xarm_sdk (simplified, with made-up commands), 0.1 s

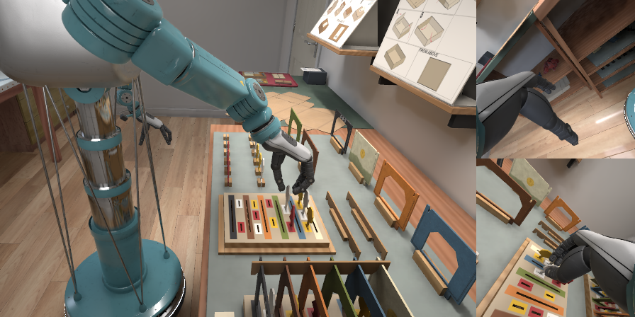R 465 -388 935, 2 -6 -100, 95 -32 4, 15, tips 15 32 125, 21 62 126, 4 62 125. L 144 310 718, -1 0 -100, -100 0 1, 96, tips 15 12 123, 21 -106 124, 4 -106 125. Base. Camera 211 -911 1317, 21 85 -49, 98 -21 5
right.set_servo_cartesian([464.9, -387.5, 934.9, 177.9, 2.9, 71.3])
right.set_gripper_position(135)
right.move_thumb(14.8, 31.6, 124.7)
right.move_index(20.8, 61.9, 125.7)
right.move_middle(4.1, 61.6, 125.0)
left.set_servo_cartesian([144.4, 309.7, 717.6, 179.3, 0.0, -90.1])
left.set_gripper_position(850)
left.move_thumb(15.2, 12.0, 123.1)
left.move_index(21.2, -105.7, 124.2)
left.move_middle(4.1, -106.2, 125.3)
base.move(0.0, 0.0, 0.0)

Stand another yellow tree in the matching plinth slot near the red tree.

right.set_servo_cartesian([465.0, -359.1, 954.9, 177.7, 2.5, 72.8])
right.set_gripper_position(133)
right.move_thumb(14.8, 32.0, 124.7)
right.move_index(20.8, 62.4, 125.8)
right.move_middle(4.1, 62.1, 125.0)
base.move(0.0, -0.1, 0.0)
